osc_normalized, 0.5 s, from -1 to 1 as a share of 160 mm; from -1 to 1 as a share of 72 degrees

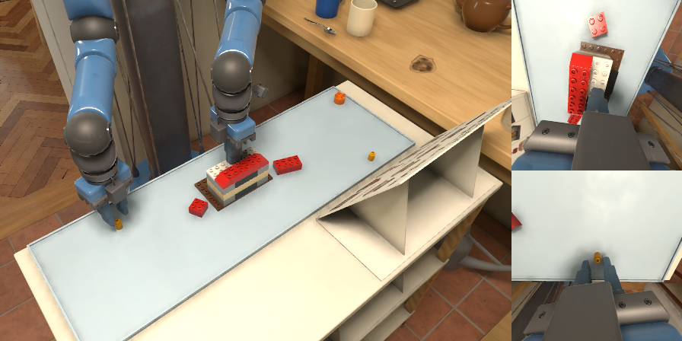R 368 -367 54, 0 -1 -100, 21 -98 1, 25. L 418 -97 94, 0 0 -100, -100 0 0, 0. Base. Camera 974 -503 804, -51 44 -74, 63 78 3

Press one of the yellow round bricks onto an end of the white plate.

[0.006, -0.003, -0.134, 0.000, 0.000, 0.000, 0.46, 0.001, -0.001, -0.002, 0.000, 0.000, 0.000, 1.00, 0.000, 0.000, 0.000]
